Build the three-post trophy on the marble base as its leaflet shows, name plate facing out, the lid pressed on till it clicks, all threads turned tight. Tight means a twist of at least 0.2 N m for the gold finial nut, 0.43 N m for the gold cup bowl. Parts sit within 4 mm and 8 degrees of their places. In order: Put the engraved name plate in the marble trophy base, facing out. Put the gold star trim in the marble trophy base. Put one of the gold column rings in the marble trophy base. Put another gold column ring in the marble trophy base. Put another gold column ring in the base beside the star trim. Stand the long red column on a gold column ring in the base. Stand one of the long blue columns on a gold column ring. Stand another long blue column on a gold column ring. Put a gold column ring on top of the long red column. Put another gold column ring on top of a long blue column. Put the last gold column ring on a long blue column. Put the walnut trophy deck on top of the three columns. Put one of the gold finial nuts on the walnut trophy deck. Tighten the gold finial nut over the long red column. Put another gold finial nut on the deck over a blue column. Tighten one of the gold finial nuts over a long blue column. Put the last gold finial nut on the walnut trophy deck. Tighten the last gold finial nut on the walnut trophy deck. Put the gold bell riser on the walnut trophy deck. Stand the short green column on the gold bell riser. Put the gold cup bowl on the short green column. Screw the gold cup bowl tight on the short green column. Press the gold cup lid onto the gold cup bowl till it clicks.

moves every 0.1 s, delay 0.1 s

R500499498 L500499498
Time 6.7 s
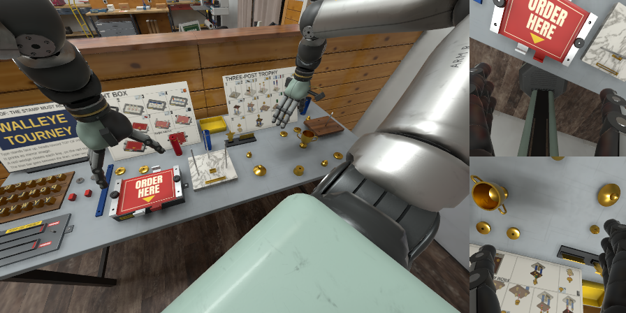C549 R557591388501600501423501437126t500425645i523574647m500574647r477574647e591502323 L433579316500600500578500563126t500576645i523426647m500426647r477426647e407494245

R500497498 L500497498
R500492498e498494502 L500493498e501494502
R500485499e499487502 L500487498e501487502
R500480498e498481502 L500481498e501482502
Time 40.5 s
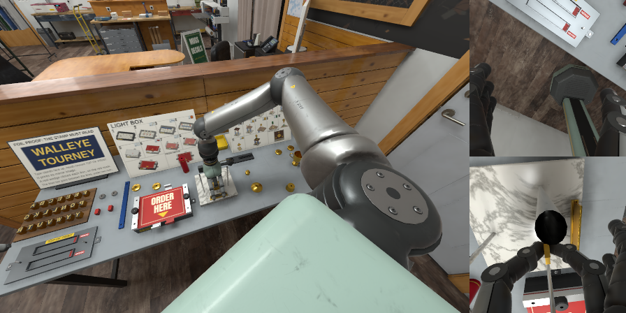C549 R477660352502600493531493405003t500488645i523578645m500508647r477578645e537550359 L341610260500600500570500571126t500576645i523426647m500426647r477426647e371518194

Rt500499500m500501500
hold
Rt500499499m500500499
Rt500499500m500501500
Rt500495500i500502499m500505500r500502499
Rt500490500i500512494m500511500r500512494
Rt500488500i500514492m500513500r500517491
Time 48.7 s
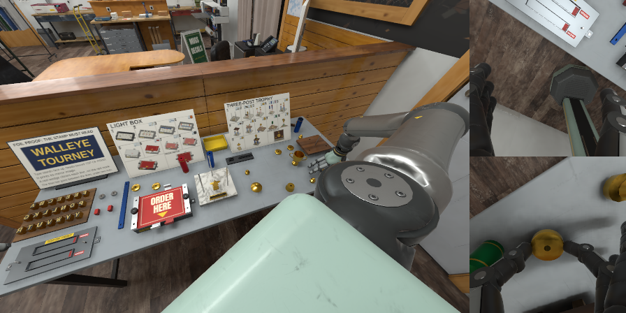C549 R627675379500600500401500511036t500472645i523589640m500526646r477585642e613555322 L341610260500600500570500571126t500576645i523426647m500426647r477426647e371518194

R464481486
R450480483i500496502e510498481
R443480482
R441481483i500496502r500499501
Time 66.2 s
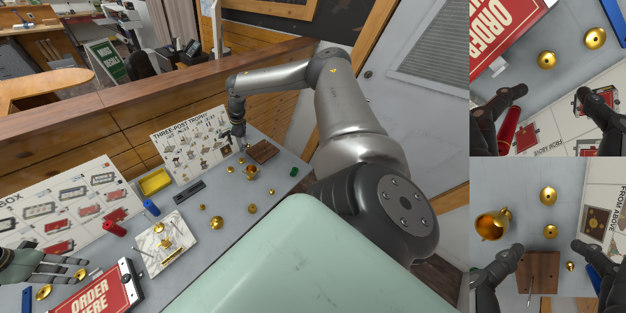C549 R503640393500600499430501571056t500462644i523601631m500536647r477602629e559538356 L356655266500600500401500489060t500545645i523399630m500467646r477399630e365548202

L500530500501469500500t500498500m500495500
L501524499500479500500
L501513499500489500500
L501503499
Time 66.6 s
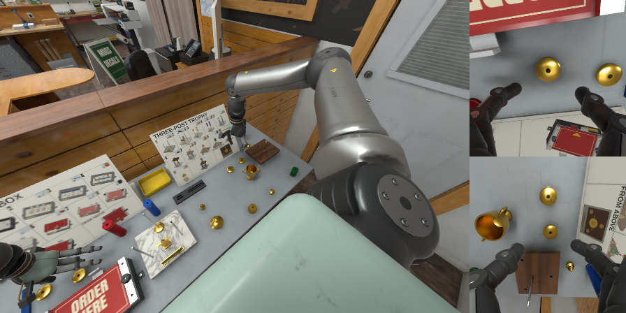C549 R503639393500600499430501571056t500462644i523601631m500536647r477602629e559538356 L356667266500600500413500450066t500543645i523397629m500459647r477397629e365554204

hold
hold
hold
hold
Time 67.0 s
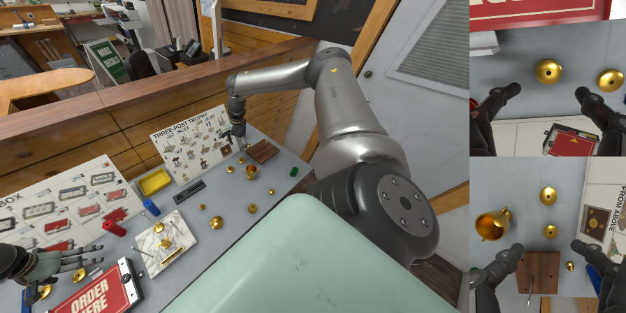C549 R503639393500600499430501571056t500462644i523601631m500536647r477602629e559538356 L356667266500600500414500449067t500543645i523397629m500459647r477397629e365554204

L500499500
hold
hold
hold
L502510497t500497500m500503500
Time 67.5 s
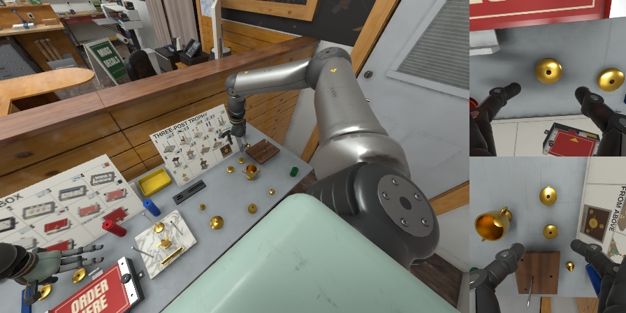C549 R503639393500600499430501571056t500462644i523601631m500536647r477602629e559538356 L356667266500600500414500449067t500543645i523397629m500459647r477397629e365554204

L504521495t500495500m500505500
L503525495
L501523497t500495500m500505500
L501513499t500495500m500505500
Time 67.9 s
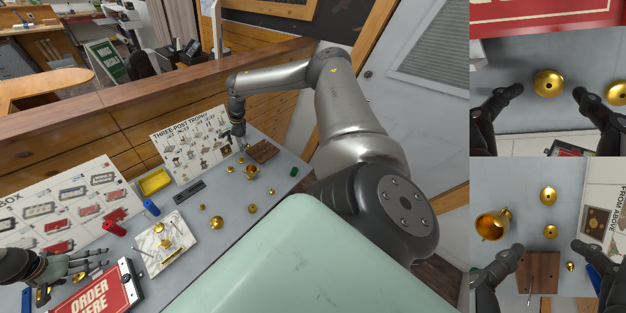C549 R503639393500600499430501571056t500462644i523601631m500536647r477602629e559538356 L357677265500600500414500449058t500539645i523397629m500464647r477397629e365560206

L501504499t500495500m500505500
Lt500495500m500505500
Lt500495500m500505500
Lt500495500m500505500
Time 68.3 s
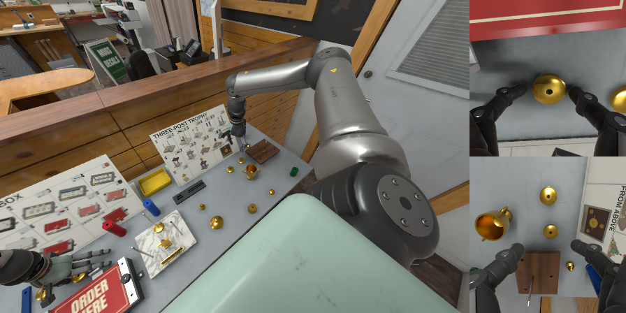C549 R503639393500600499430500571056t500462644i523601631m500536647r477602629e559538356 L357679265500600500414500449048t500534645i523397629m500468647r477397629e365561206

Lt500495500m500505500
Lt500495500m500505500
Lt500494500m500505500
Lm500505500
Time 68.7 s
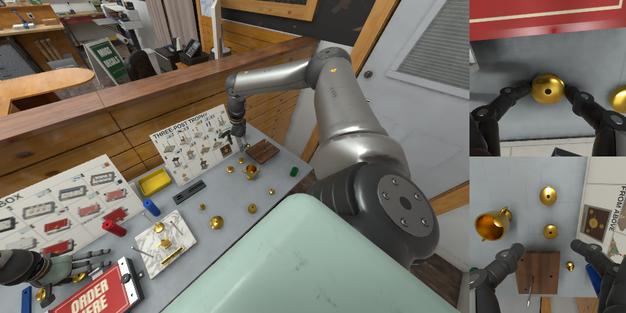C549 R503640393500600499430501571056t500462644i523601631m500536647r477602629e559538356 L357678265500600500414500449040t500530645i523397629m500472647r477397629e365560206

Lt500498499i500501501m500503499r500501501
Lt500495498i500503503m500510497r500503503
Lt500491497i500506505m500516495r500506505
Lt500489497i500506505m500517495r500506505
Lt500489497i500506505r500506505
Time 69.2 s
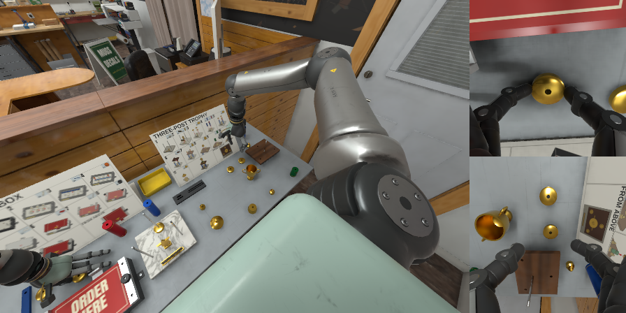C549 R503640393500600499430501571056t500462644i523601631m500536647r477602629e559538356 L357679265500600500414500449037t500529645i523399631m500474646r477399631e365561206

Li500506505r500506505
Li500506505r500506505
L501497500i500507505r500507505
L501484500
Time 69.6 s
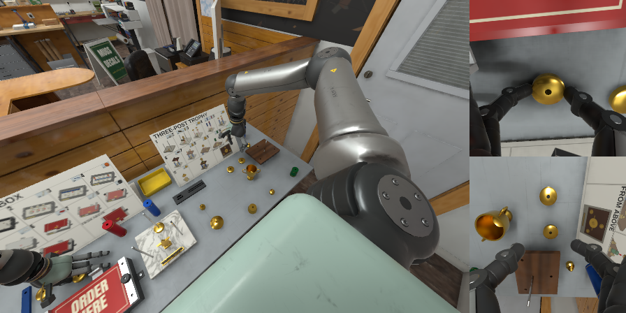C549 R503639393500600499430501571056t500462644i523601631m500536647r477602629e559538356 L357679265500600500414500449036t500528645i523406637m500474646r477406637e365561206

L502469499e498482495
L505454499i500502501r500502501
L510445501500502500500i500502501r500502501
L519439504500510500500i500503501r500503501
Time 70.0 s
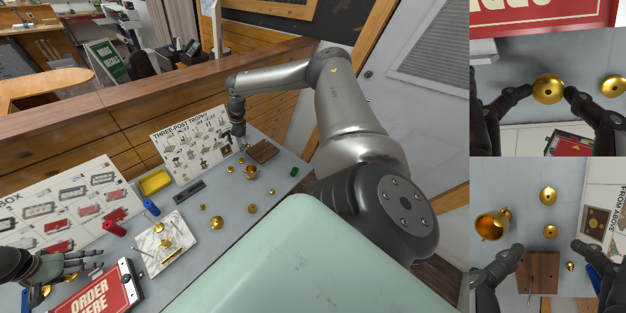C549 R503639393500600499430501571056t500462644i523601631m500536647r477602629e559538356 L358667265500600500414500449036t500528645i523412640m500474646r477411640e365554203

L529439506500519500500i500504502r500504502
L538446508499527500500i500504502r500504502e503471506
L548452511499533500500i500505503r500505503
L556461513499536500500e506470523
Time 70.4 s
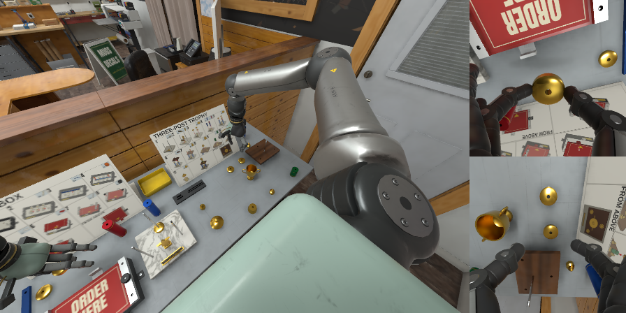C549 R503639393500600499430501571056t500462644i523601631m500536647r477602629e559538356 L372638269499600501402499479036t500528645i523416642m500474646r477416642e366538201

L561470514499538500500e509469532
L563479515499538499500e510475537
L566486515499539499500e513484545
L566492516499536500500e515489550
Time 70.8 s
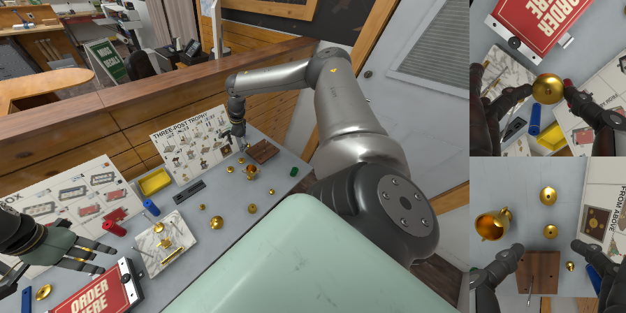C549 R503640393500600499430501571056t500462644i523601631m500536647r477602629e559538356 L395628274499600500404499529036t500528645i523419644m500474646r477419644e368529211

L564497515500532500500e519491551
L550500512500524499500e518493541
L535501508500517499500e513498529
L518501503500509499500
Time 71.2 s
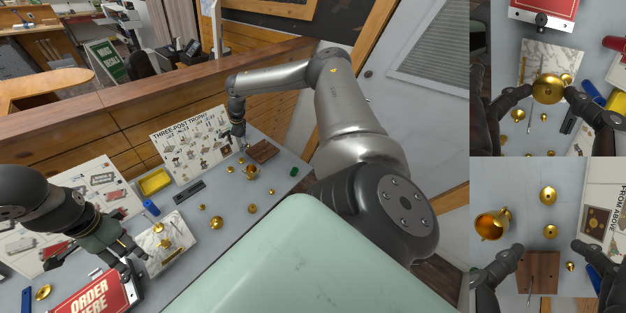C549 R503640393500600499430501571056t500462644i523601631m500536647r477602629e559538356 L421626280499600500428499569036t500528645i523420645m500474646r477420645e376524231

hold
L499500498
hold
hold
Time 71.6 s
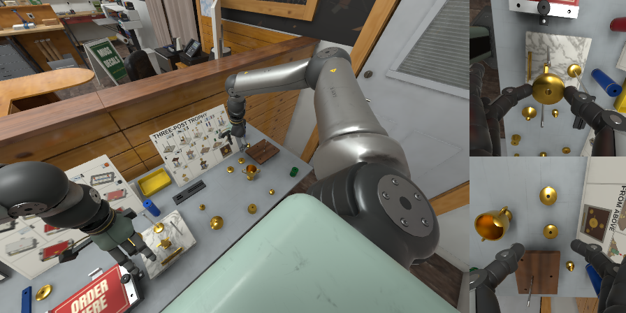C549 R503640393500600499430501571056t500462644i523601631m500536647r477602629e559538356 L426626282499600500434500575036t500528645i523420645m500474646r477420645e378525235

hold
L494503493
L489507488501500500500
L490509488
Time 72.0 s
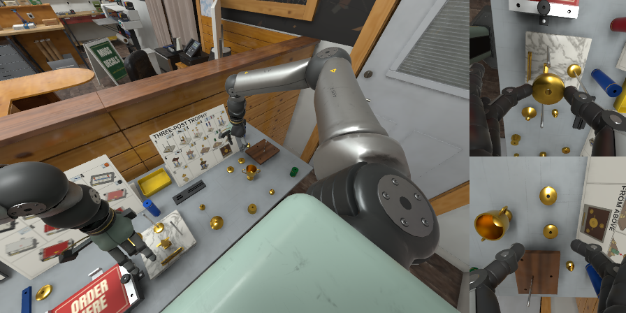C549 R503640393500600499430501571056t500462644i523601631m500536647r477602629e559538356 L424628280499600500434500575036t500528645i523420645m500474646r477420645e376526232

L494509492
L498506496
hold
hold
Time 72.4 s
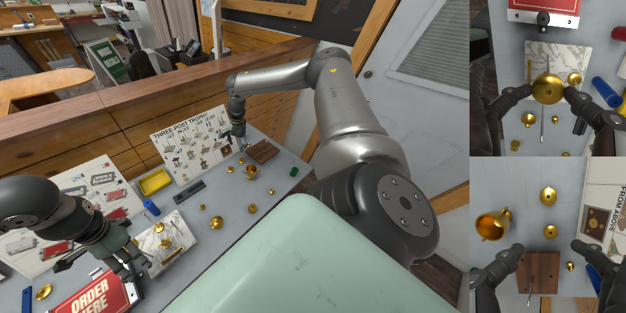C549 R503640393500600499430501571056t500462644i523601631m500536647r477602629e559538356 L422631278500600500434499575036t500528645i523420645m500474646r477420645e375528231

hold
hold
L499499498
L499500498
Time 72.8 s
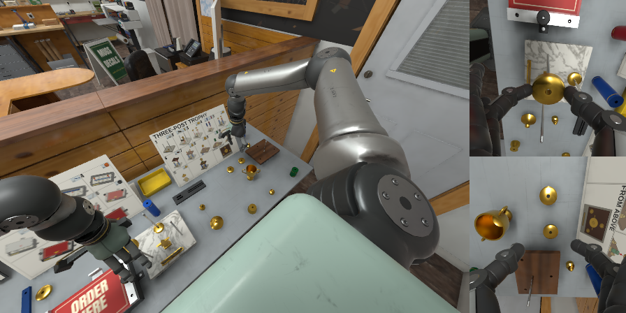C549 R503640393500600499430501571056t500462644i523601631m500536647r477602629e559538356 L422631278499600500434499575036t500528645i523420645m500474646r477420645e375528231

L499502499
L500504499
L500504499
L500504498
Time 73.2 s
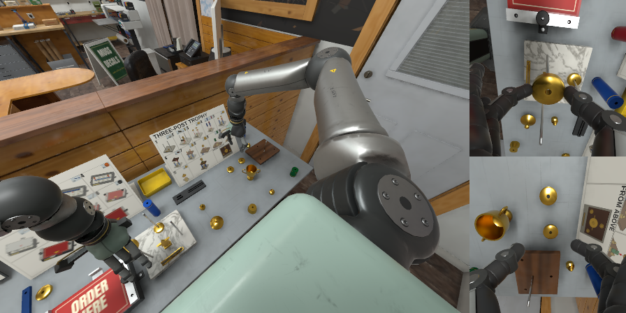C549 R503640393500600499430501571056t500462644i523601631m500536647r477602629e559538356 L422632278499600500434499575036t500528645i523420645m500474646r477420645e375529231

L500504498
L500504498
L500504499
L500504499
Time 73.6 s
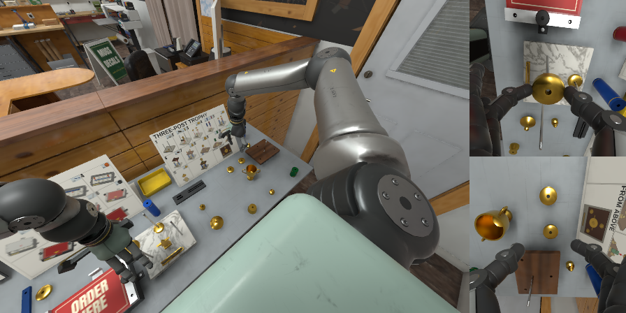C549 R503640393500600499430501571056t500462644i523601631m500536647r477602629e559538356 L422634278499600500434499575036t500528645i523420645m500474646r477420645e374530232

L500504498
L500504498
hold
hold
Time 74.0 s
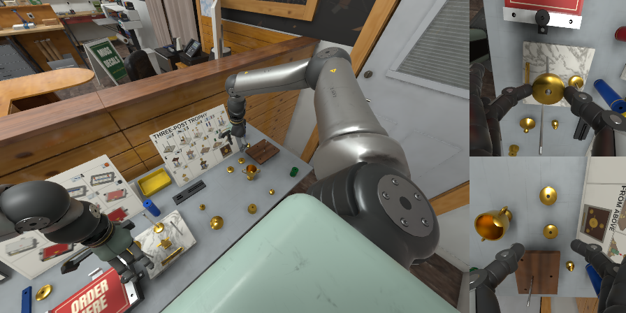C549 R503640393500600499430501571056t500462644i523601631m500536647r477602629e559538356 L422636278499600500434499575036t500528645i523420645m500474646r477420645e374532232

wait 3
L500499498
hold
hold
L499509497506500494500
L498520496512500486500
L497527495517500480500e475538432
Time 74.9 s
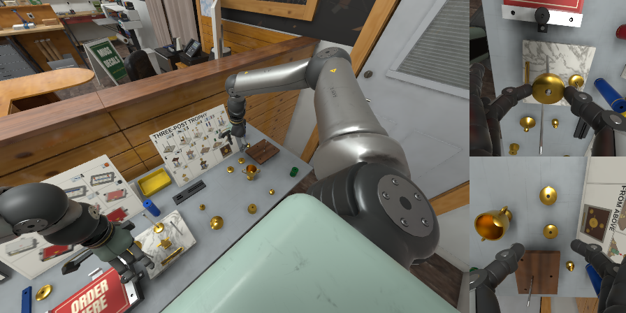C549 R502640392500600499430501571056t500462644i523601631m500536647r477602629e558538355 L422637278503600504434499575036t500528645i523420645m500474646r477420645e372534228

L497530495519500479500
L498534496516500483500
L500537498511500488500
L501539499506500494500
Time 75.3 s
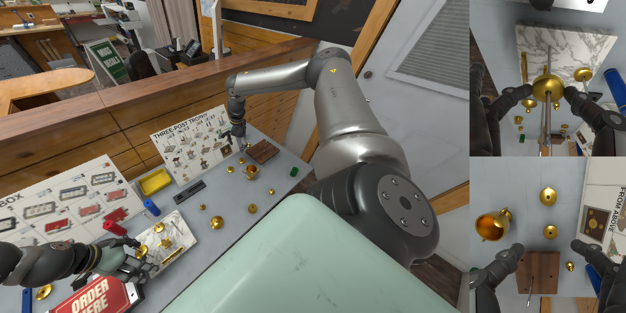C549 R503639393500600500430500571056t500462644i523601631m500536647r477602629e560538357 L422651278530592527434500575036t500528645i523420645m500475646r477420645e365551202

L501539499
L502534500
L502529499e502515512
L501516499e501507508
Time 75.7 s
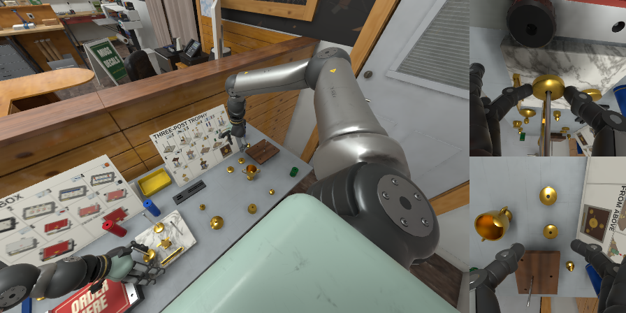C549 R503640393500600499430501571056t500462644i523601631m500536647r477602629e559538356 L422669277535588531434500575030t500525644i523420645m500478645r477420645e365563201

Lt500492498m500514496
Lt500493499
hold
L500500500500500500500
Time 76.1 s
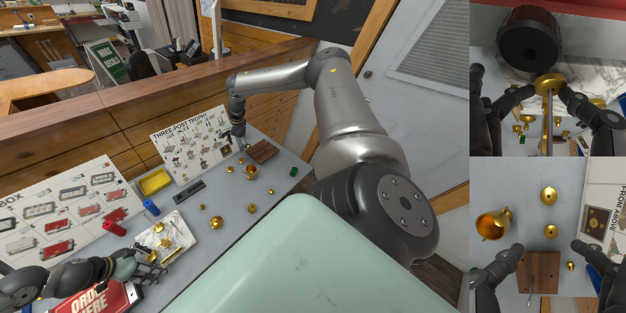C549 R502640393500600499430500571056t500462644i523601631m500536647r477602629e558538356 L421671278535588532434499575026t500521643i523420645m500478645r477420645e365563201

L500500499
hold
hold
L500499499500500500500
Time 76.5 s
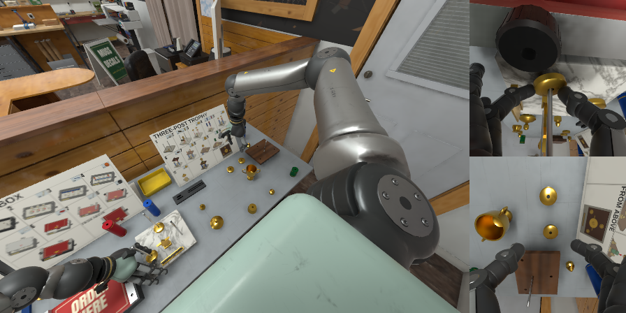C549 R503640393500600499430501571056t500462644i523601631m500536647r477602629e559538356 L421670278535588532434499575026t500521643i523420645m500478645r477420645e365563201

hold
Lt500493498m500515496
hold
L500499499
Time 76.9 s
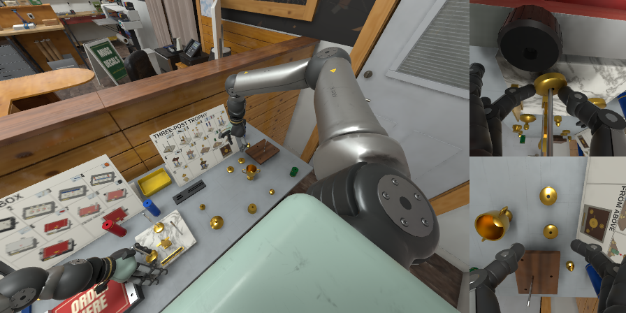C549 R503640393500600499430501571056t500462644i523601631m500536647r477602629e559538356 L422670278534588532434498575025t500521643i523420645m500478646r477420645e365563201

hold
hold
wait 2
R515504501500495500500t500497501m500503500 Lt500496499m500508498
R531509502500489500500t500494501m500505500 Lt500499500m500501500
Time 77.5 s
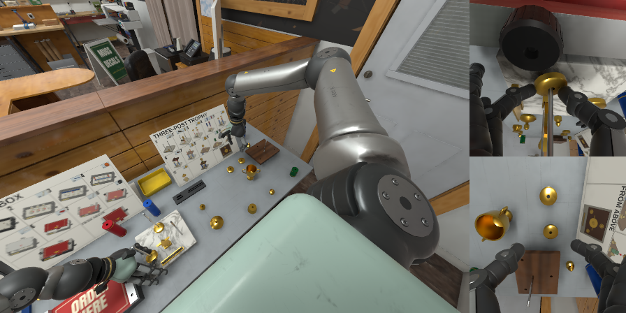C549 R503640393500600499430501571056t500462644i523601631m500536647r477602629e559538356 L422670277534588532434499575025t500522644i523420645m500479646r477420645e365563201

R548512503500483500500e534514493 Lt500501500m500499500
R558514504500477500500e542518489 L500498499
R564516503500472500500e544516485 L496491496t500502500m500500499
R565516501500469500500e541517483 L491481492t500503500m500500499
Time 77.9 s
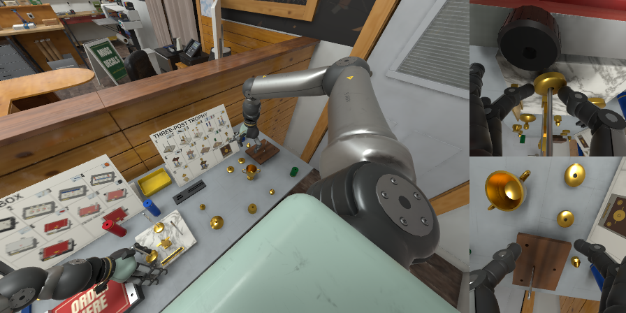C549 R525646395500600499411500546066t500457645i523601631m500541647r477602629e579545350 L421669277534588532434499575028t500522644i523420645m500476647r477420645e365562199

R564515499500468500500m500501500e537516481 L488471488499500500500t500506501i500494496m500495500r500494496
R565514498501466499500e536513479 L484465485498500501500t500510501i500488493m500491501r500488493
R565514497501465500500e533513477 L478463480496500503500t500513501i500486492m500489501r500486492
R565513496500464500500e530512477 L470464476495500505500i500487491m500491500r500487491
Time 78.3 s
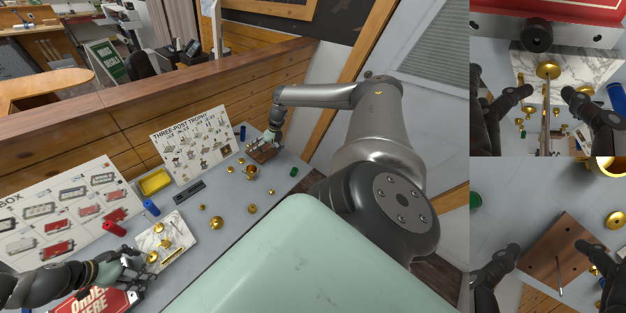C549 R554653395500600500400500498067t500457645i523601631m500541647r477602629e596552340 L415657272533589530434499575039t500528644i523412640m500471647r477412640e365553188

R564513495500464500500 L462471473493500507500i500492493r500492493
R563512495500464500500 L456480470491500509500t500504500m500497500
R564511494501465499500 L452488468491500509500
R565511492501466499500 L449494467490500510500e503491485
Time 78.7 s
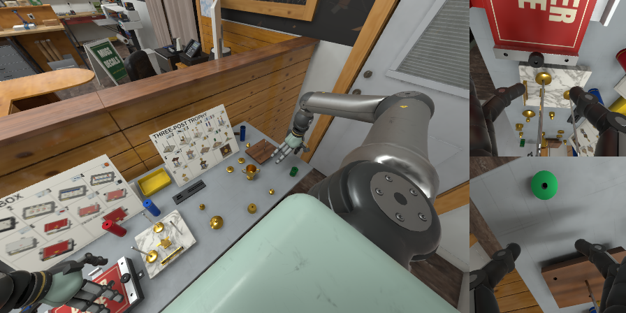C549 R582659393500600500416499446067t500457645i523601631m500541647r477602629e606556330 L396645260522595521433499575054t500537645i523405636m500464647r477405636e366547176

R564510490500468500500 L449496467490500510500e503493492
R565510489500469500500 L448496466490500510500e503495492
R562508488500472499500 L451494467491500509500e503496491
R559507487501476499500 L454492469492500508500e503496492
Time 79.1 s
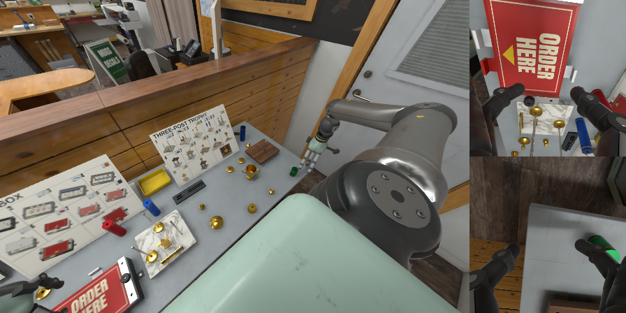C549 R607664390499600500445499416067t500457645i523601631m500541647r477602629e611557325 L377643248510599509433500575055t500537645i523405636m500464647r477405636e368545172

R545506488501484500500 L464492475494501506500
R531505490500491500500 L474494481496500504500
R515502495 L487496490498500503500
L495499496
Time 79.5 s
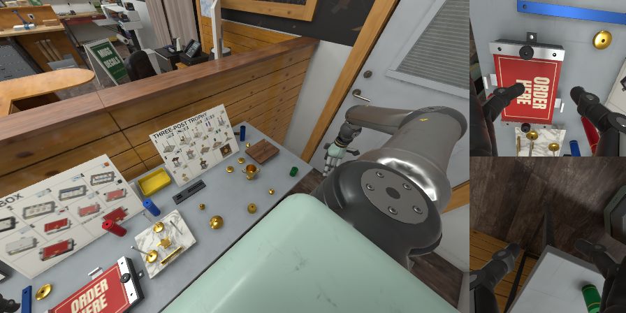C549 R627667385499600500469500405067t500457645i523601631m500541647r477602629e613557323 L361640237502600501434500575055t500537645i523405636m500464647r477405636e369544168

hold
hold
hold
hold
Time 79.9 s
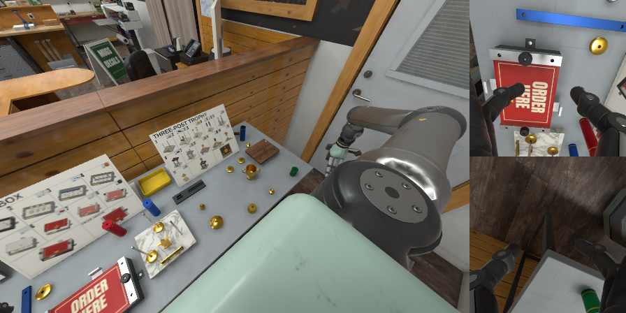C549 R629668385500600500469500405067t500457645i523601631m500541647r477602629e613557323 L359640236500600500434500575055t500537645i523405636m500464647r477405636e369544168

hold
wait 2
B499499502
L500500498 B497494508
L501500498 B493488517
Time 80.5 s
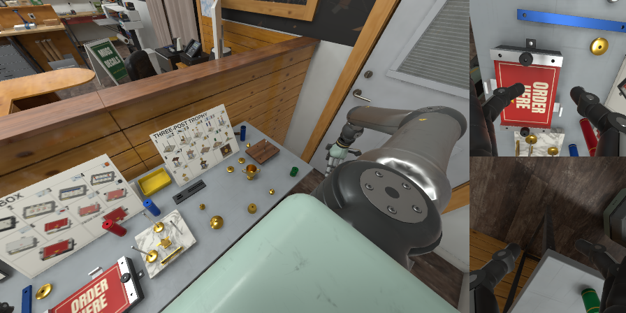C549 R629667385500600500469500405067t500457645i523601631m500541647r477602629e613557322 L360640237500600500434500575055t500537645i523405636m500464647r477405636e369544168

B489481527
B487476536
B484470544
B481465551
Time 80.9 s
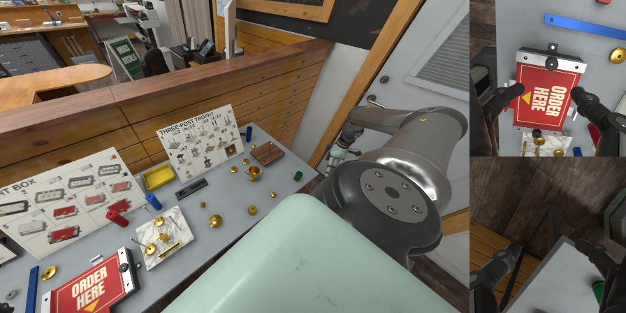C549 R629667385500600500469500405067t500457645i523601631m500541647r477602629e613557323 L360640236500600500434500575055t500537645i523405636m500464647r477405636e370544168

B479460558
B477455565
B475452569
B474449574
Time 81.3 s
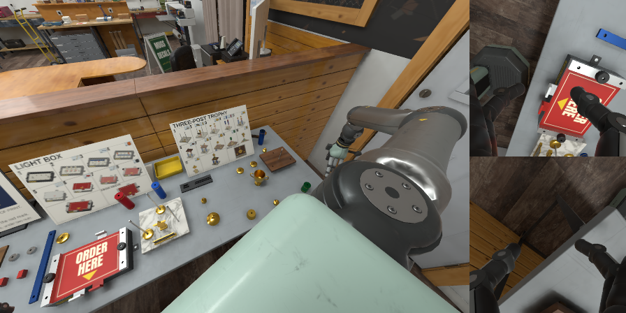C549 R629667385500600500469500405067t500457645i523601631m500541647r477602629e613557320 L360640237500600500434500575055t500537645i523405636m500464647r477405636e365544171

B473446577
B473446578
B472444580
B472444581
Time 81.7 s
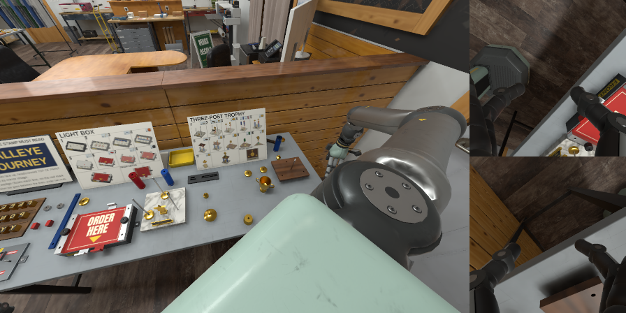C549 R628667385500600500469500405067t500457645i523601631m500541647r477602629e613557323 L360640237500600500434500575055t500537645i523405636m500464647r477405636e369544168

B473446578
B473447576
B474450572
B476453569
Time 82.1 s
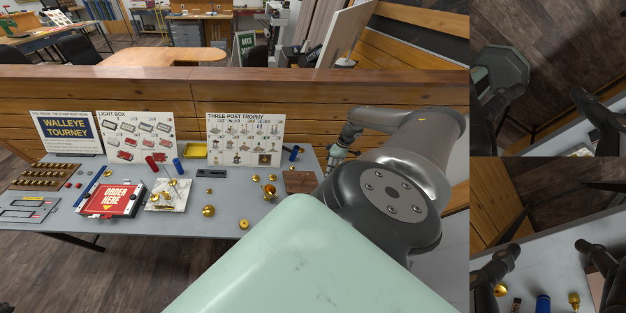C549 R628668385500600500469500405067t500457645i523601631m500541647r477602629e612557323 L359640237500600500434500575055t500537645i523405636m500464647r477405636e369544168

B478456564
B480461556
B481465550
B485472541
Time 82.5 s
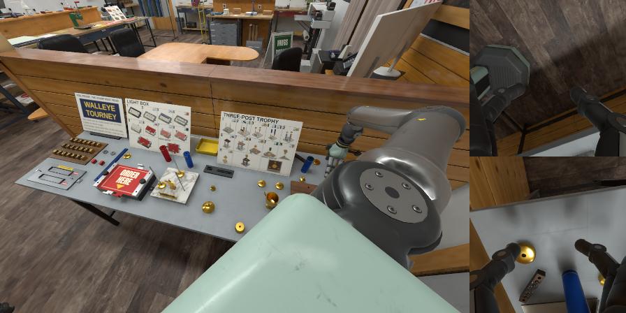C549 R628668385500600500469500405067t500457645i523601631m500541647r477602629e612557323 L359640237500600500434500575055t500537645i523405636m500464647r477405636e369544168

B488478534
B491484525
B493489516
B497495507
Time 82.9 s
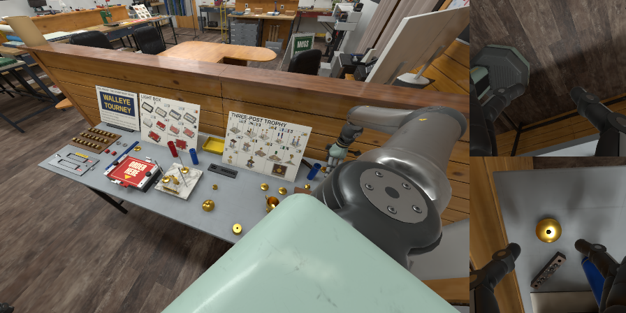C549 R628668385500600500469500405067t500457645i523601631m500541647r477602629e612557322 L359640236500600500434500575055t500537645i523405636m500464647r477405636e368544168

hold
hold
hold
hold
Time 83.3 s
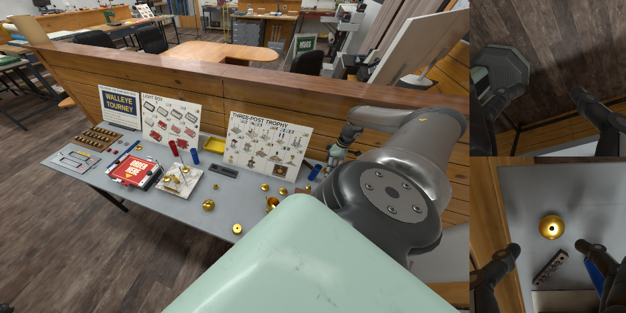C549 R629667385500600500469500405067t500457645i523601631m500541647r477602629e613557323 L360640236500600500434500575055t500537645i523405636m500464647r477405636e370544168

hold
R502510494t500503500i500502498m500497500
R503521491500501500500t500504500m500495500
R502525493t500505500
